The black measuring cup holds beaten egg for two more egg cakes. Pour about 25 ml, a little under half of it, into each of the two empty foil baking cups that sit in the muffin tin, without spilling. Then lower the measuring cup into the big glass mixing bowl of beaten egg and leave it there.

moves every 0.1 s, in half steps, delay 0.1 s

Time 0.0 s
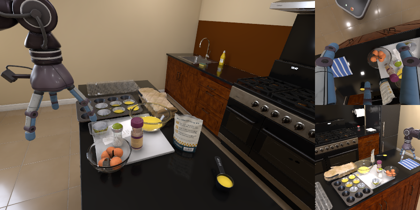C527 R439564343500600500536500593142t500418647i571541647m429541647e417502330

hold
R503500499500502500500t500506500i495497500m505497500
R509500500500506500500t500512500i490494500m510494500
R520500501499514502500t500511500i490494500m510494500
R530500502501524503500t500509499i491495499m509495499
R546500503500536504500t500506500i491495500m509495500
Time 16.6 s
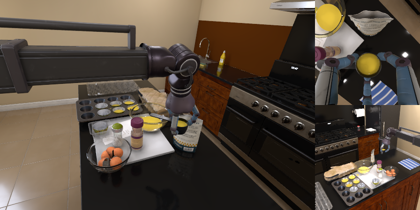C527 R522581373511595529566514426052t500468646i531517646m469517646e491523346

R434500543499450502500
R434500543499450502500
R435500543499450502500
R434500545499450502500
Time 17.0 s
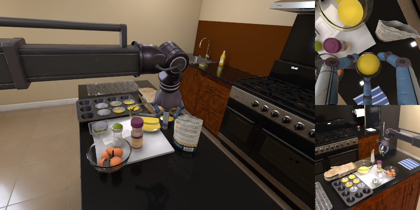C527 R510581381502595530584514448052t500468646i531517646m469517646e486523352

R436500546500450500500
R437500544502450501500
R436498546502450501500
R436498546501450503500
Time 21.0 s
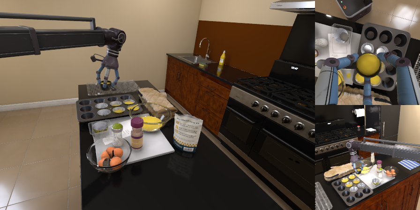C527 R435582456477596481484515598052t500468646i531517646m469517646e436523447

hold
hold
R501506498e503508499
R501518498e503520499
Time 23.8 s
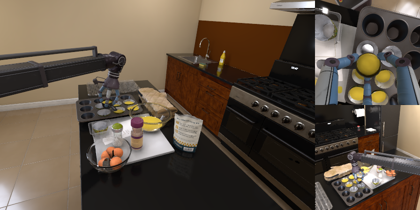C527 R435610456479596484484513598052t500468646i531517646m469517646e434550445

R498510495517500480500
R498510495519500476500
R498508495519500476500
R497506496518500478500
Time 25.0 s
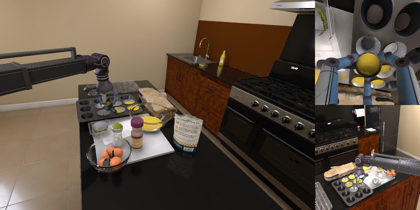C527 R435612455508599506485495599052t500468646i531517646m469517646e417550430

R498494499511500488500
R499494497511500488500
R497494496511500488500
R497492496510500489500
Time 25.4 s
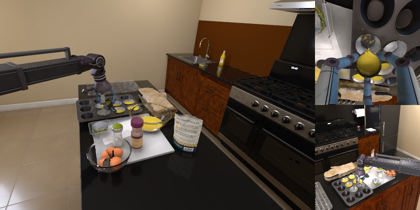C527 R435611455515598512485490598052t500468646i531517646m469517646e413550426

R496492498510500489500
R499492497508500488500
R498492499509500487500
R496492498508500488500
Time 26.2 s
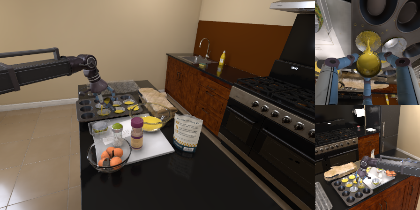C527 R435608455527594521483483597052t500468646i531517646m469517646e406551420

R498494499505500494500
R498494499504500496500
R499496497502500496500
R501496498502500496500
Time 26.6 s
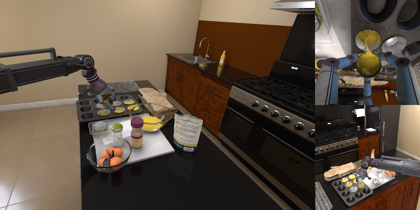C527 R435607455530592524483481597052t500468646i531517646m469517646e404551419

R500498500
R500498500
hold
hold
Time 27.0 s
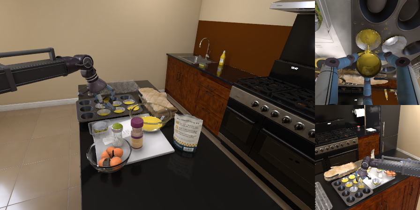C527 R435607455531592524482481596052t500468646i531517646m469517646e403551418

hold
hold
hold
hold
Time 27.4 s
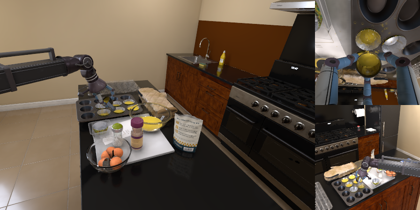C527 R435607455531592524482481596052t500468646i531517646m469517646e403551418

R500502500498500504500
R502506501494500508500
R504512502488500514500
R505516503484500519500
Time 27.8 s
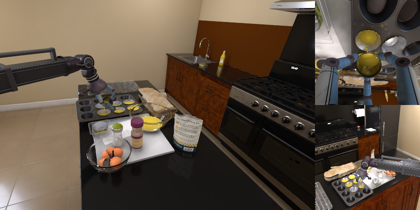C527 R435608455529593523483482597052t500468646i531517646m469517646e404551419

R504518504481500524500
R504516504480500526500
R504510502484500519500
hold
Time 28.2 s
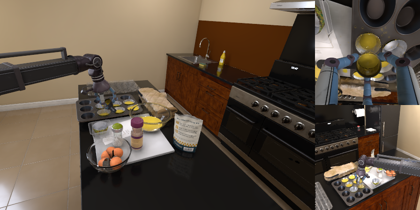C527 R435611455515598512485491598052t500468646i531517646m469517646e413551427

hold
R498500499499500502500
hold
hold
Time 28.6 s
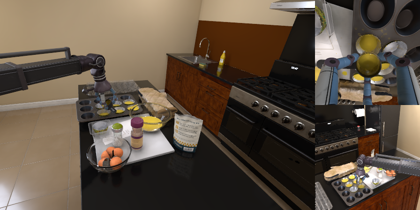C527 R435611455513599510485492599052t500468646i531517646m469517646e414551428

hold
hold
hold
R496498507
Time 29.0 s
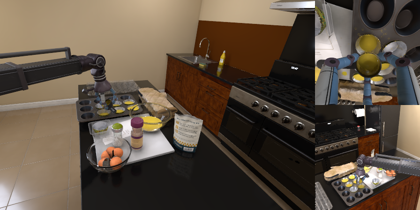C527 R435611455513599510485492599052t500468646i531517646m469517646e414551428

R492498516
R485498530
R477500545
R470500559501500498500
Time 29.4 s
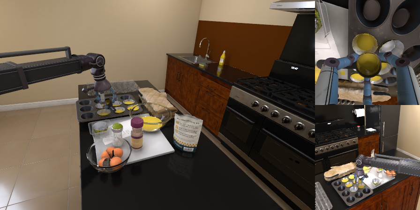C527 R433611459513599510485492599052t500468646i531517646m469517646e413550431

R464500567504500497500
R465498565504500496500
R469498556504500496500
R477494540507500490500
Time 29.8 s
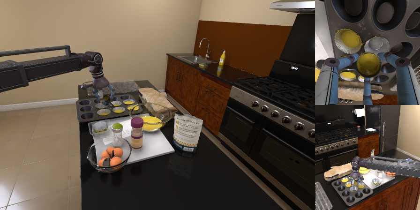C527 R428611470515598512485491598052t500468646i531517646m469517646e407550441

R483492525512500486500
R487488512515500483500
R492484503516500481500
R496482498516500481500
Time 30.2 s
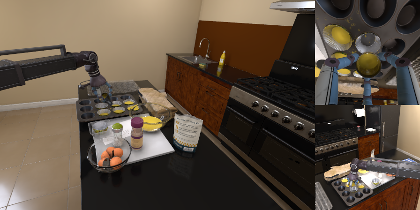C527 R426610474522596518484486598052t500468646i531517646m469517646e402551441

R496482496516500481500
R496482496514500482500
R496482496514500482500
R496480496513500484500
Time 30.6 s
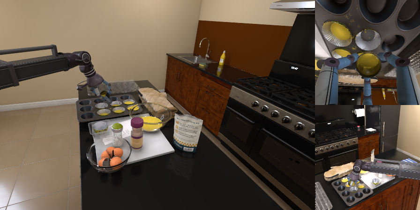C527 R426606474534590526482479596052t500468646i531517646m469517646e394551434

R496478496513500484500
R496478496513500484500
R497476496514500482500
R497476496514500482500
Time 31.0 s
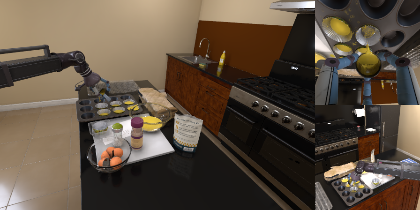C527 R425603473542585533480474594052t500468646i531517646m469517646e389550430

R496474496514500482500
R495474497514500485500
R495474497514498485500
R495476497512500486500
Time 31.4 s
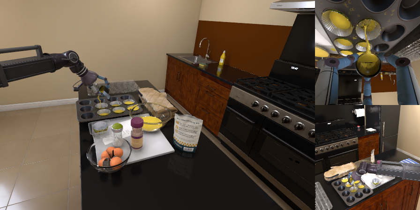C527 R425598473549578539477468592052t500468646i531517646m469517646e384550426

R496478496512500486500
R497478496509500487500
R497480496510500489500
R499482497507500490500
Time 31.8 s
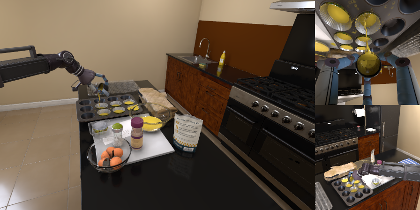C527 R424594473555571543474465590052t500468646i531517646m469517646e381551422

R498486499506500492500
R498490499
R498492499504500497500
hold
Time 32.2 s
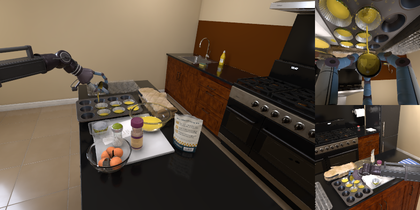C527 R424592472558568545473464589052t500468646i531517646m469517646e379550421

R501496498501500498500
hold
R500500500
hold
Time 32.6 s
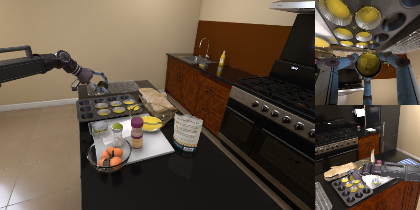C527 R424592472558567546473463589052t500468646i531517646m469517646e379550421

hold
hold
R500502500499500502500
R502510501495500506500
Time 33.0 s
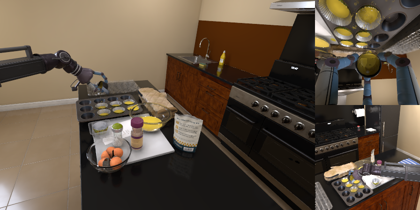C527 R424592472558568546473463589052t500468646i531517646m469517646e379550421

R504522502491500513500
R505534503486500520500
R507542504481500524500
R508546506477500528500
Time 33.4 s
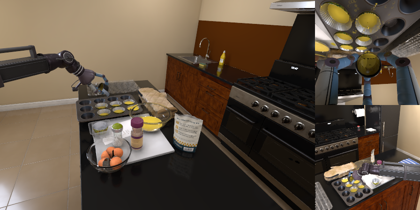C527 R424596473553574542475466591052t500468646i531517646m469517646e382550423

R508550506473500531500
R508550506471500535500
R508546506469500538500
R508540506469500538500
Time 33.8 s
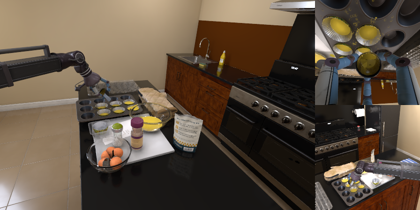C527 R425606473535589527482478596052t500468646i531517646m469517646e393550434

R508534506470500537500
R506526505471500535500
R506520505474500534500
R507512504476500530500
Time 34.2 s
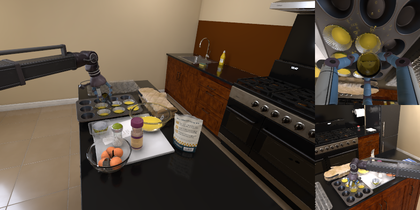C527 R426611474516598512485490598052t500468646i531517646m469517646e405550444

R505508503480500526500
R501504503486500518500
hold
R500500500
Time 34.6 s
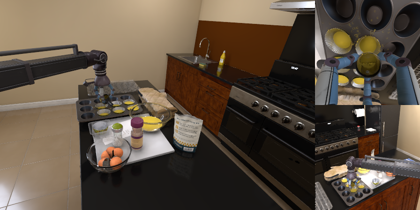C527 R426612474503600503486497599052t500468646i531517646m469517646e412551450

hold
hold
hold
hold
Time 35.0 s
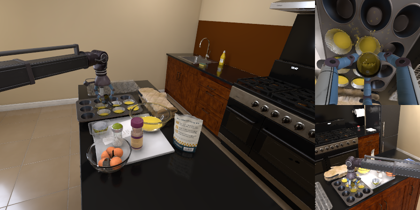C527 R426612474503600503486498599052t500468646i531517646m469517646e413551450

hold
hold
hold
hold
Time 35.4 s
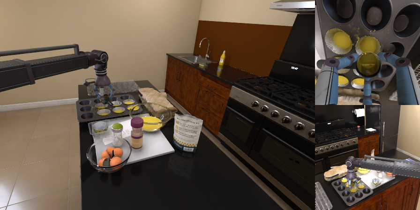C527 R426612474503600503486498599052t500468646i531517646m469517646e413551450

R500498500
R500488500e499488502
R500470500e499472502
R500452500e497456501
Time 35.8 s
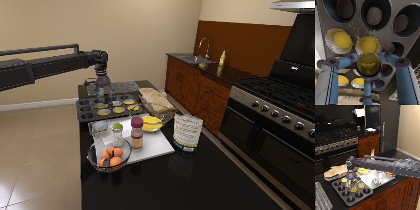C527 R426611474503600503486498599052t500468646i531517646m469517646e413549450

R501442498e498444499
R501444498e498446499
R501458498e498460499
hold
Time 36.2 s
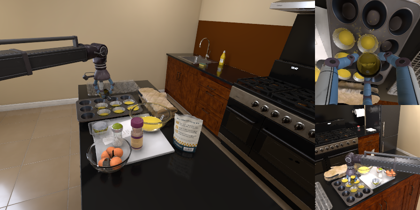C527 R426602474503600503486498599052t500468646i531517646m469517646e413542450

hold
hold
hold
hold
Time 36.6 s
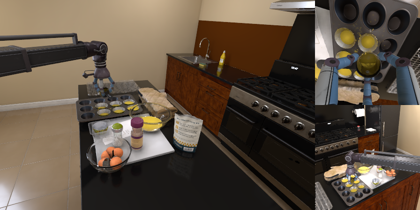C527 R426601474503600503486498599052t500468646i531517646m469517646e413539450

R504500497498498499500
R510500494496496500500
R523500489492490503500
R536500482489486504500
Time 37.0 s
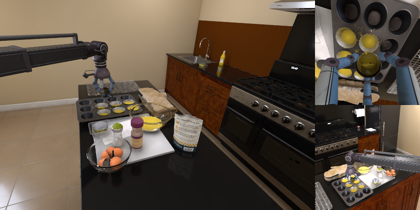C527 R428601473503600501483500599052t500468646i531517646m469517646e414539450

R553498475485480503500
R565498468480476503500
R577496463476470503500
R586494458471468503500
